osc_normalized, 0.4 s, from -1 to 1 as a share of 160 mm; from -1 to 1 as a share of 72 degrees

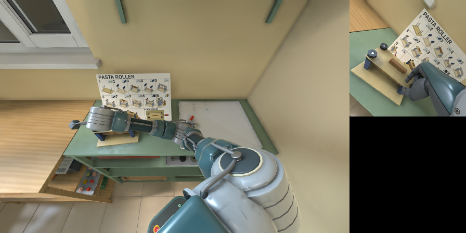R 548 -48 127, 0 -1 -100, 90 -44 0, 5, tips 15 32 124, 15 61 125, 7 43 74, -10 40 66, -21 39 59. Base. Head -39 50. Camera 114 -51 619, 50 -40 -77, -63 -78 0

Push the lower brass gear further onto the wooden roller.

[0.018, 0.000, 0.061, 0.000, 0.001, 0.302, 0.59, 0.000, -0.012, 0.001, -0.001, 0.012, 0.000, 0.000, 0.000, 0.000, 0.000, 0.000, 0.000, 0.000, 0.000, 0.000, 0.002, 0.000, 0.000, 0.000, 0.000]
